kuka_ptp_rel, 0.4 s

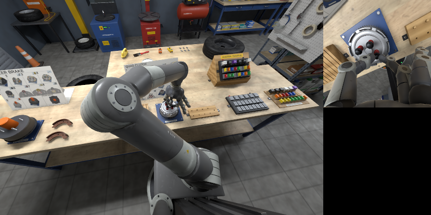R joints -77 45 -88 124 29 76 56, 470 56 129, 0 -1 -100, -42 -91 0, 8, tips 0 -17 176, 30 106 171, 0 14 178, -30 95 176. Torso joints 747. Camera 12 154 746, 58 -2 -82, -4 -100 0

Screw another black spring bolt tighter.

PTP_REL {A1 0.23, A2 12.63, A3 -6.30, A4 0.03, A5 4.20, A6 13.08, A7 31.81}
GRIP(0.0)
